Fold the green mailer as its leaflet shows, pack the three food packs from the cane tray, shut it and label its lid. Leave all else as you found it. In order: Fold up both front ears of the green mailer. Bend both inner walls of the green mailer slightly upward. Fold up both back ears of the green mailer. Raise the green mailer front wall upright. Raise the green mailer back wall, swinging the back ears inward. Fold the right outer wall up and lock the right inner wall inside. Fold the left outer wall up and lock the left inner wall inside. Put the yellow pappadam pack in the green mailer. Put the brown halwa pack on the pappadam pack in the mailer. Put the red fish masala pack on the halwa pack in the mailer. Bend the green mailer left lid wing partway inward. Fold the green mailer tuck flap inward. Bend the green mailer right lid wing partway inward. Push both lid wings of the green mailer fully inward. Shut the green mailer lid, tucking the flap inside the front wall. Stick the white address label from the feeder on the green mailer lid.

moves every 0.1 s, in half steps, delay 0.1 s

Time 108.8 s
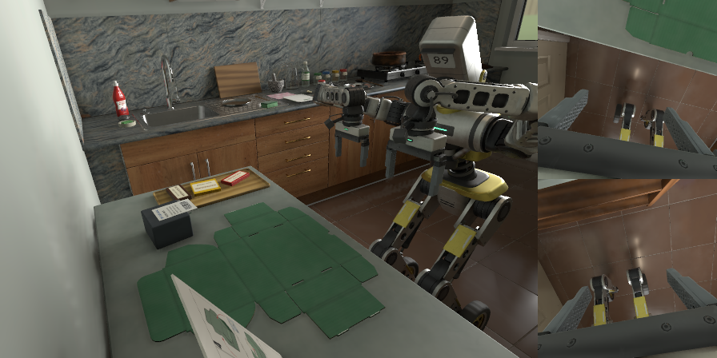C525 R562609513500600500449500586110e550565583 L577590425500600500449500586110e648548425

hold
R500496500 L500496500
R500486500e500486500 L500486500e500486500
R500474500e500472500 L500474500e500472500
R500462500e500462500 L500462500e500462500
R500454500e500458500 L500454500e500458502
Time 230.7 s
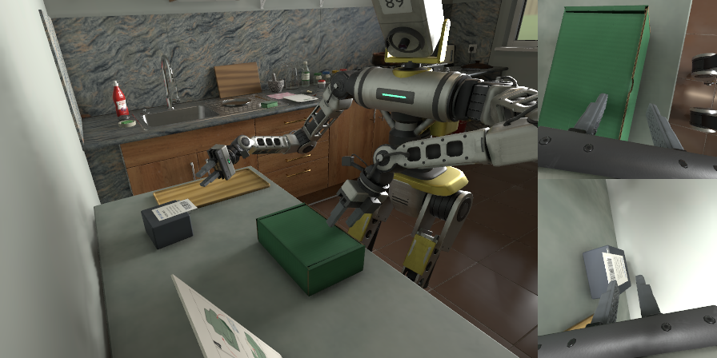C525 R438605479446521418481403487026e526606565 L537614428454587517582534546058e611539372

L500462500
hold
hold
hold
R493522487
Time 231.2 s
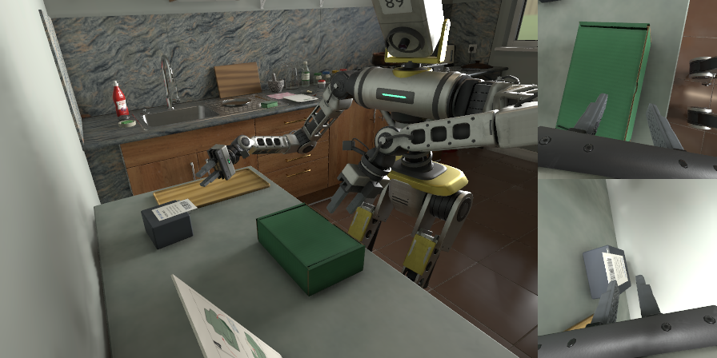C525 R438605479446521419481403487026e526606564 L537607428454587517582534545058e612537372

R486546472500498500500
R482554467
R483548469
R483534471
R484518473500500500500
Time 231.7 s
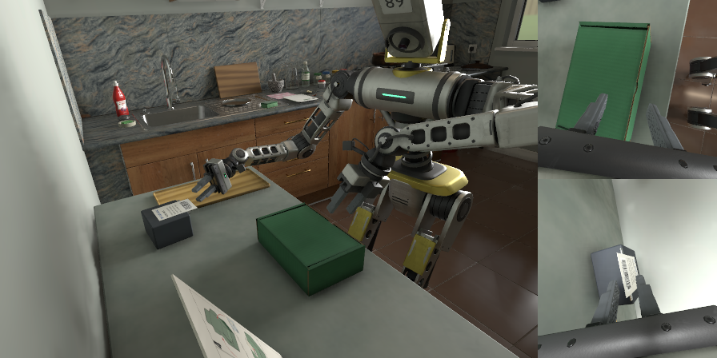C525 R434617472447521418481403487026e524609555 L537607428454587517582534546058e612537372

R484510473
R485506477500500500487
R491502486
R497498495500500500474
R500496500
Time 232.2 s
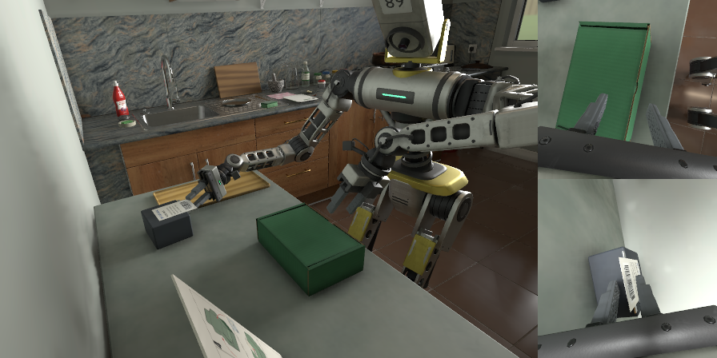C525 R431618467447521418481403487026e521609550 L537607428454587517582534546058e612537372

R500496502
hold
R500498500
R500504500
hold
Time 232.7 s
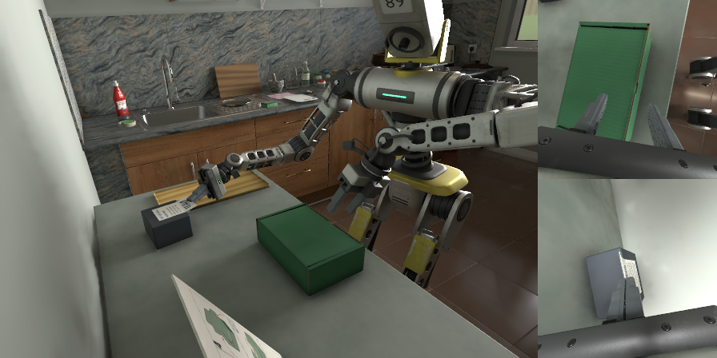C525 R431617467447520418482402488000e521609550 L537607428454587517582534546058e612537372

hold
hold
R507482505 L490498492499500496496
R515460511 L482498485498500492491e483484506
R522448516 L482496483498500492500e479482509
R521448514 L482496485500500492496
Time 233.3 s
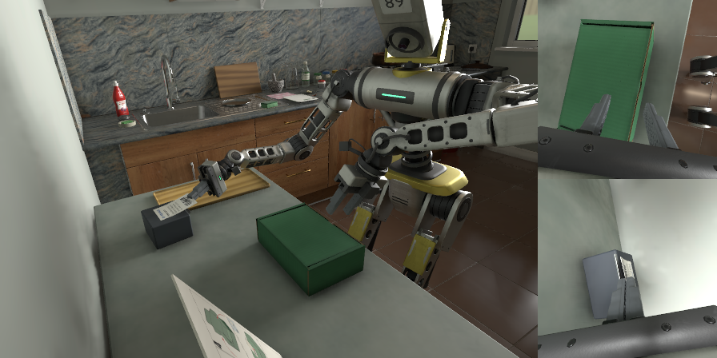C525 R433611468447521418482403487000e522607555 L534607426457589517583532545049e610534373

R530446506 L480498484500500492500
R543448499e516506515 L480498484498498492496
R567464481500502500500e536524498 L482496485498498492500
R590484462e555540480 L482496483498500490495
R600492453500504500500e570546464 L482498483500500490500
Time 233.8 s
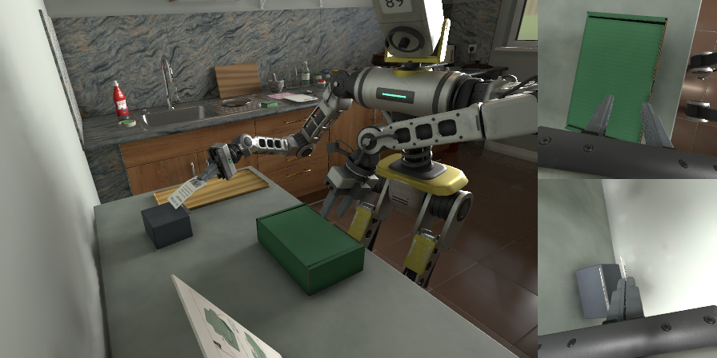C525 R446600467446521418481403487000e529611556 L529606422464592516585525546035e605533375

R602496451500504500500e576546455 L480498484500498492496
R602498451500504500500e581540449 L480496486498498492500
R602498451500504500500e586534446 L482496483498500492495
R602496451e590526443 L482498483498500492500
R594496455500502500500e587518450 L484498485498498492500
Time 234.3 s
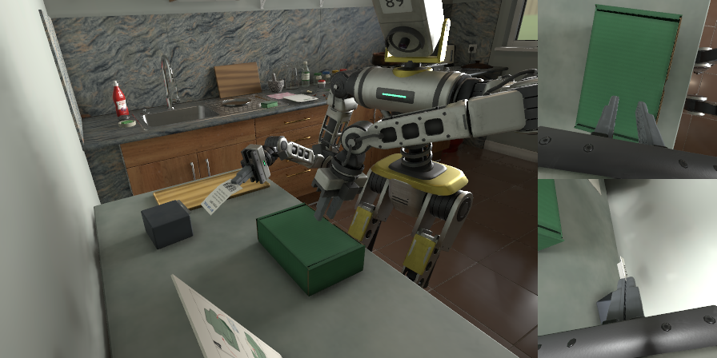C525 R473599454443521420481403488000e551621542 L524605417472595515587519546027e600533377

R558498473500502500500e545508480 L488498492
Re498500511
R503502497e477496526 L498500500500500500496
R533500482500500500500e513500501 L495500495501500496500
R572498466500502500500e563504470 L487498488501500494500
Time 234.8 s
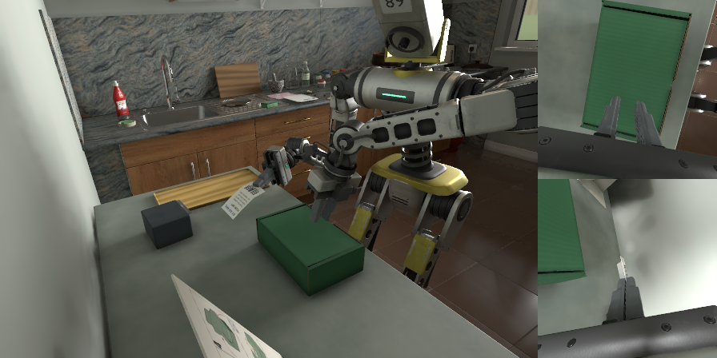C525 R484598448442521421481403488000e557622541 L522605416475596514587516547023e598533378

R565496469e549504479 L490498490
Re494500510 L495500495500500498500
R502502500e457498530
R498502500500500500500e450496534 L500500500
R520500489e469496519 L497498497500500498495
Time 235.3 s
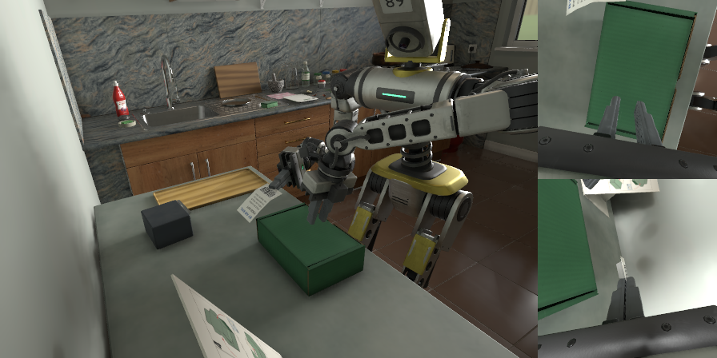C525 R495598444441521422480403489000e557622542 L520605414478596514587513547023e596533378

R559500471500502500500e522502487 L490498490499498496500
R570498466e534504476 L488498490499498494500
R543496480500502500500e493500495
R511498495e452496515 L498500498
Re437492522
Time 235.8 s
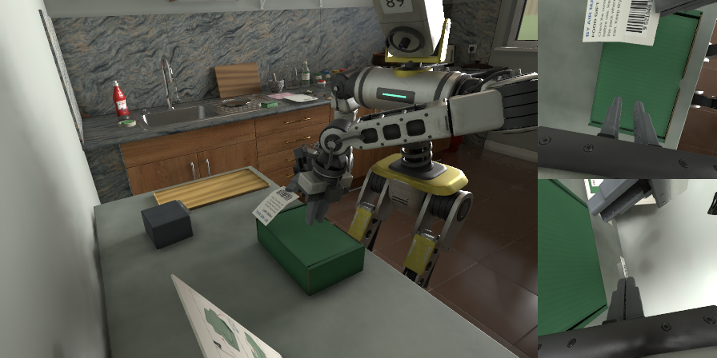C525 R506597438440521423480403489000e555622541 L519605413481597514587511547018e594533379

R511502495e456494512 L497500497500500500496
R547504479500502500500e501502485 L490498492499500496500
R573514468e525506476 L485498487500500492496
R561536478e520502498 L482496485500500490500
R534556495e497496523 L480496484498498492500
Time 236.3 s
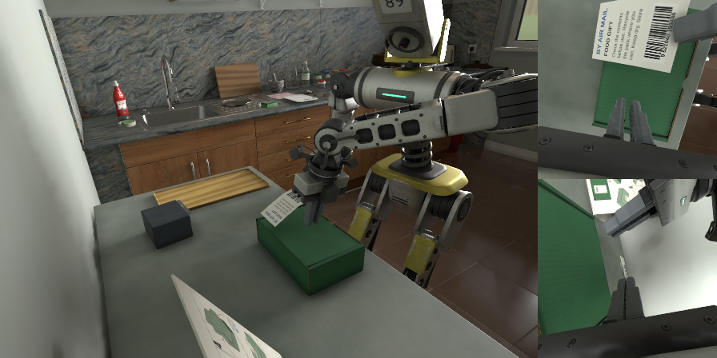C525 R516600434439521423480403489000e554622541 L516604410485598514588507547009e590533381

R517556504500500500500e486494530 L480496486498498492500
R514548507e492496526 L482498485500500492491
R514544507e493496522 L482498483500500492500
R511538506e487496517 L484498485498498492500
R505520503e490496508 L490498492
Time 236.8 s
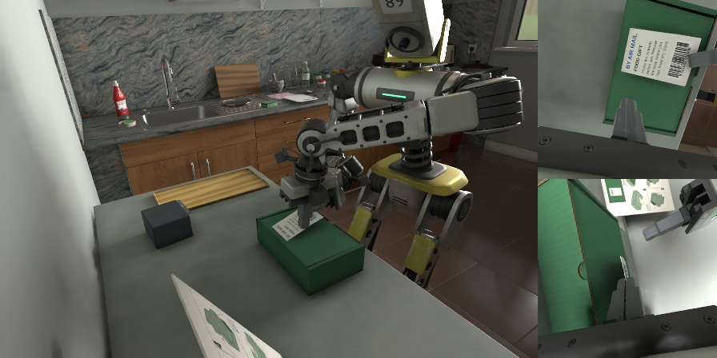C525 R521613435439521423480403489000e551620547 L511603406492599513588501548000e584535385

Re494498501
hold
hold
L489510525
L480522549
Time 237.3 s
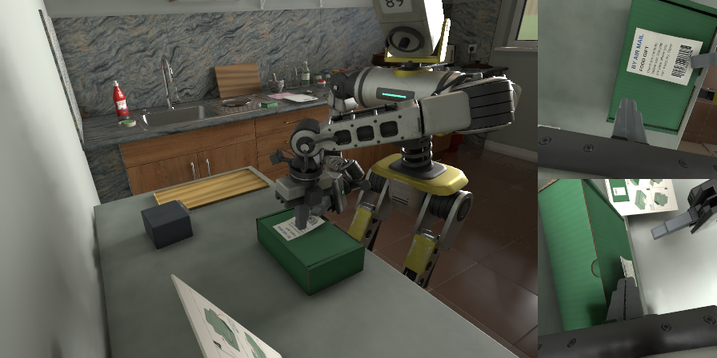C525 R521615435439521423480403489000e550620547 L510604406493599512587500549000e582535386

L477528560
L476526559e464508531
R500500500 L476528557e464508532
L479530554
L487538534
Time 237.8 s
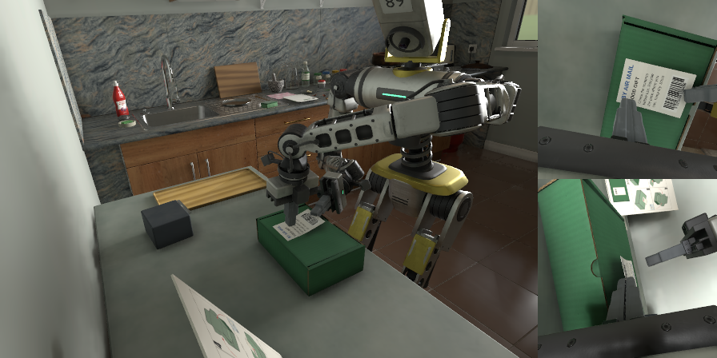C525 R521615435439521423480403489000e550620548 L504611422493599512587500549000e573538394

L495542513
L498538502
L500526500
L500514500
R500500500500500500510
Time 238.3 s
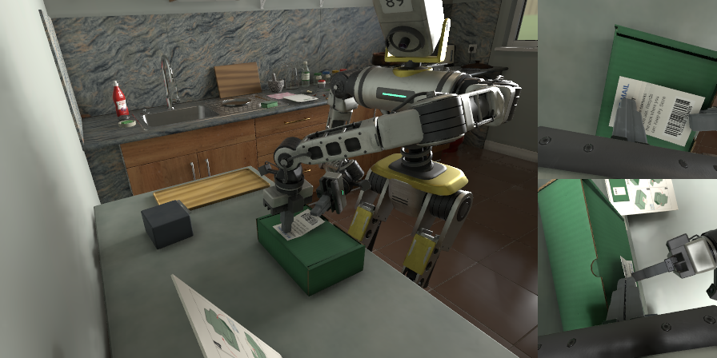C525 R521615435439521423480403489000e550620547 L503618425493599512587500549000e571543396

R500500500500500500508
hold
Re483500498
Re467496497
R500498500500500500506e460492496
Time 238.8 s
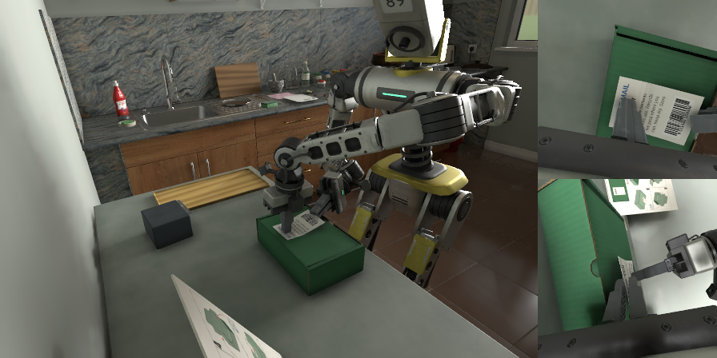C525 R521615435439521423480403489006e547620547 L503618425493599512587500549000e571543396

Re472494496
hold
hold
hold
R503498505
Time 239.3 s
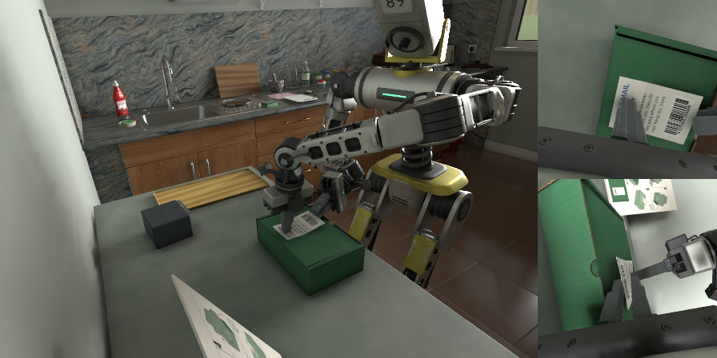C525 R521614435439521423480403489012e543619547 L503618425493599512587500549000e571543396

R511494514
R515494521
R515496521
R509498514
hold
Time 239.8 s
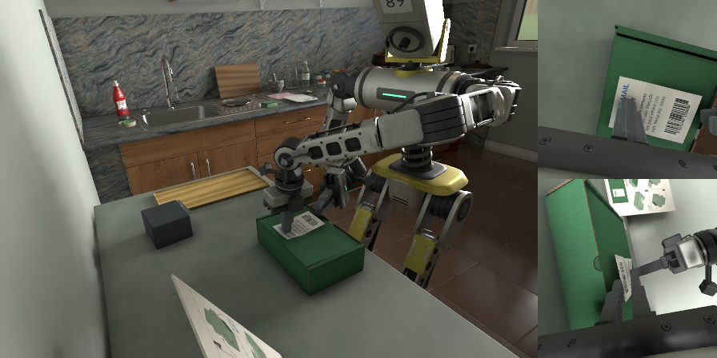C525 R525613440439521423480403489012e545618551 L503618425493599512587500549000e571543396

hold
hold
hold
hold
R500502498
hold
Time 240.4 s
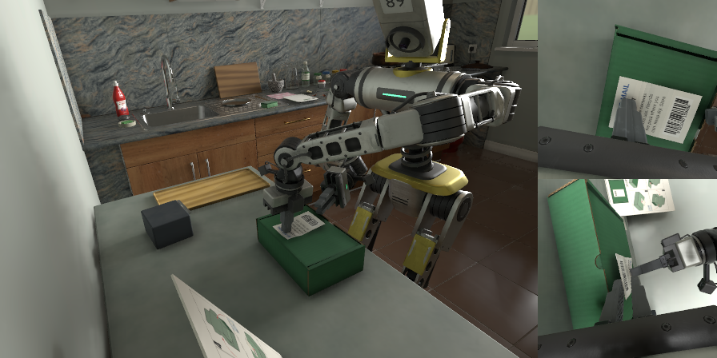C525 R525613440439521423480403489012e545618551 L503618425493599512587500549000e571543396

R498502498
R498502498
hold
R500498498 L502512502
R498474500 L507498503
R494444501 L514480507e507476494
R476426501 L528474514
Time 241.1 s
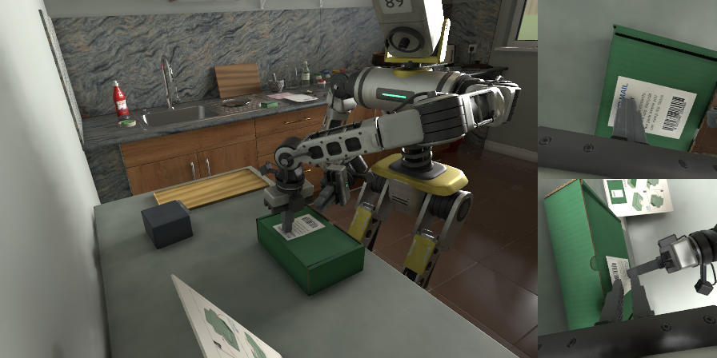C525 R524607440439521423480403489012e544619549 L504617426493599512587500548000e572541395

R451422499 L542484523
R429424495 L537504520
R419424495 L523516513
R417426496 L512524508
R419426495 L507526505
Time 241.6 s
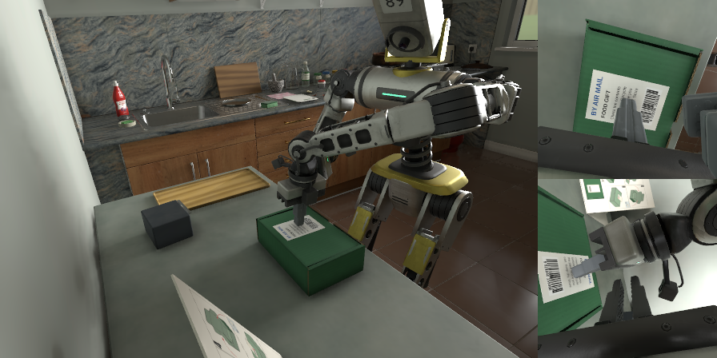C525 R507587439439521423480403489012e529614541 L511617429493599512587500549000e575538392

R412422493 L508524507
R417426496
R417428496 L504496501
R421430495 L509478504
R446452498 L523472513
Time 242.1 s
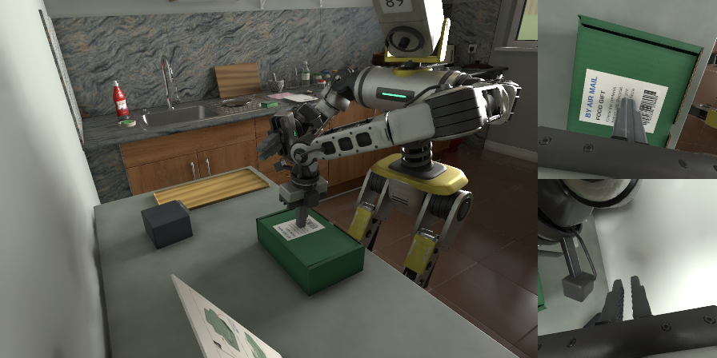C525 R484567438439521423480403489012e510602535 L513617430493599512587500549000e576538391

R480480500 L540484522e516474490
L537506520
L521518512
L510526506
L505526503
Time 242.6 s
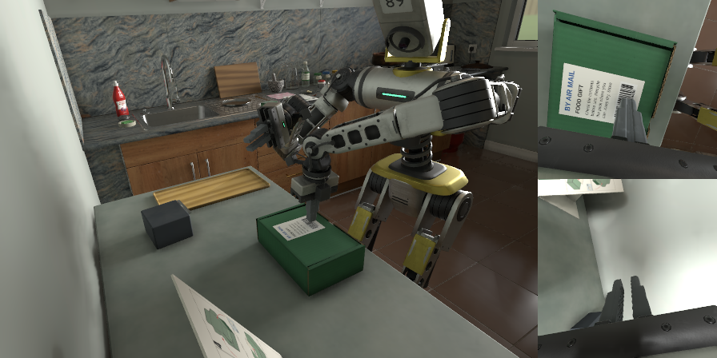C525 R482564438439521423480403489012e508600534 L520618434493599512587500549000e578536390

L502518502
hold
hold
L502488500
R498500498500500500510 L504462499502502500512
R500498500 L509438496e521462491
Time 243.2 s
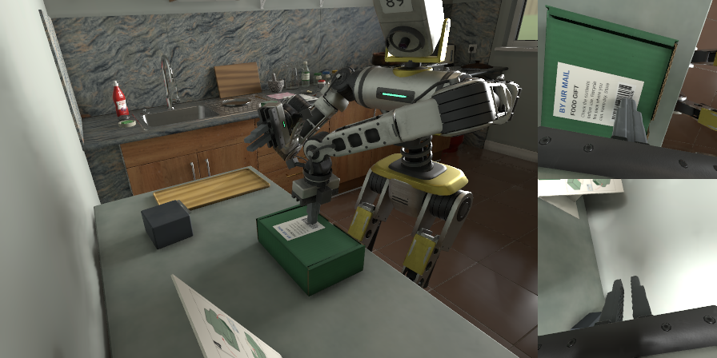C525 R482565438439521423480403489012e508600534 L520617434493599512587500548000e579535389

R500498500500500500534 L524432489500500500530
R500500500 L538434479
R500502500500500500523 L553440472500500498529
L561442468
L557448471500500500500
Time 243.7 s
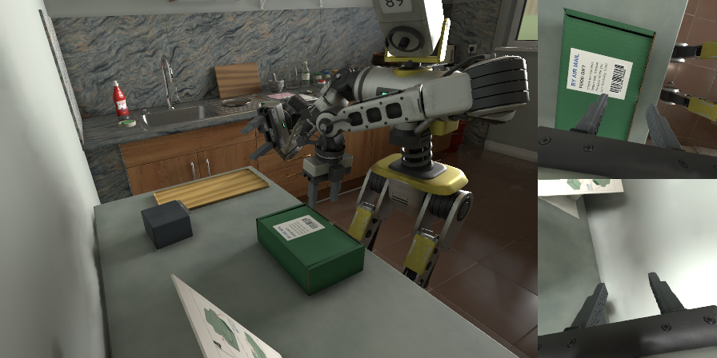C525 R482564438439521423480403489069e509600534 L530600430493599512588500548070e592525382

L537468482
hold
hold
L498500500
hold
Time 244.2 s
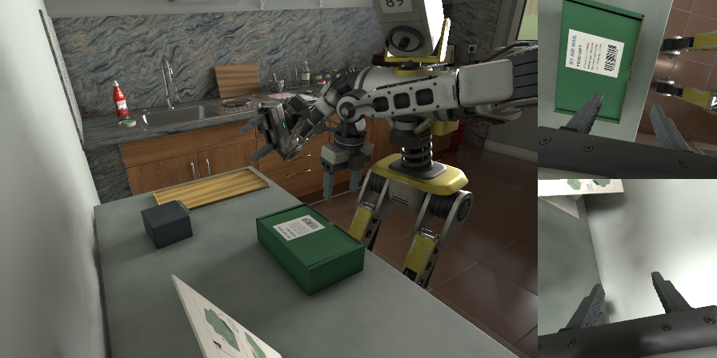C525 R482564438439521423480403489069e509600534 L536594426493599512588500548070e598523380

hold
hold
hold
hold
hold
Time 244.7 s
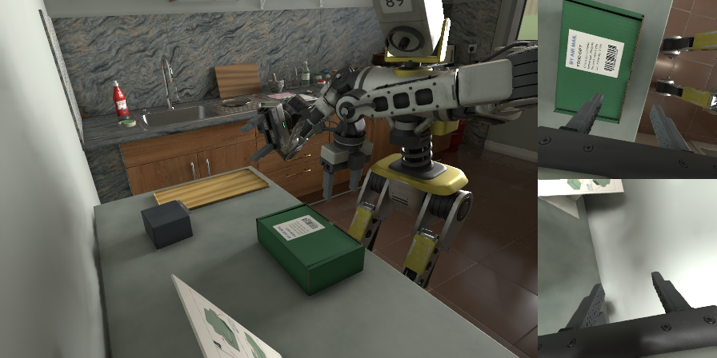C525 R482564438439521423480403489069e509600534 L536594426493599512588500548070e598523380

hold
hold
hold
hold
hold
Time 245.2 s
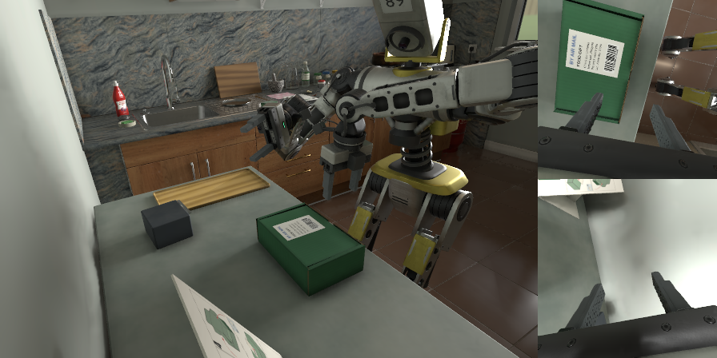C525 R482564438439521423480403489069e509600534 L536594426493599512588500548070e598523380

done
